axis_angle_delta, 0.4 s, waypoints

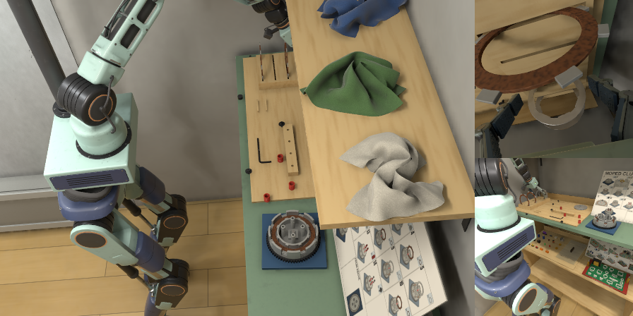R 669 332 926, 57 -3 -82, 4 100 -1, 124. Base. Camera 412 -1011 2109, -2 63 -77, 99 -8 -9

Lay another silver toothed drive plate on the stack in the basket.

position: 0.0 0.0 0.0; rotation: 0.24 -0.84 0.49 0.1; gripper: 10.0
